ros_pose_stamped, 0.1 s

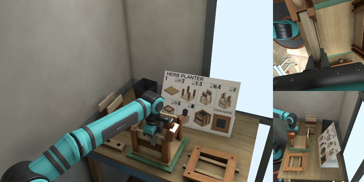R 368 -9 132, 0 0 -100, 96 29 0, 13. Camera -233 -598 958, 56 63 -54, 71 -70 -8
pose: {position: {x: 0.3679, y: -0.0085, z: 0.1323}, orientation: {x: 0.597, y: 0.802, z: -0.002, w: 0.001}}
gripper: {position: 0.0125}

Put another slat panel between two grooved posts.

pose: {position: {x: 0.3675, y: -0.0088, z: 0.1325}, orientation: {x: 0.597, y: 0.802, z: -0.002, w: 0.001}}
gripper: {position: 0.0335}
